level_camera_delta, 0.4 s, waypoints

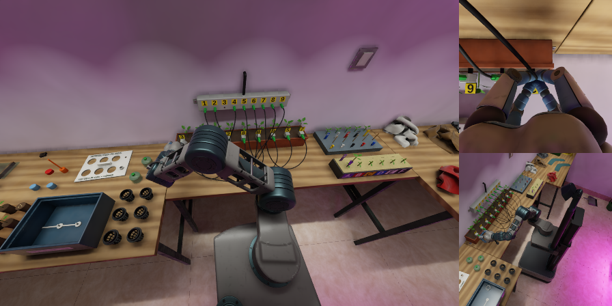R -262 609 548, -9 58 81, -75 -57 33, 1, tips 0 -10 159, 12 0 159, 0 10 154, -10 0 155. Base. Head -8 50. Camera 724, 0 76 64, 100 0 0

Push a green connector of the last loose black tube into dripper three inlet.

R499503504499500500499t500520488i471500482m500482489r521500487 B500500501
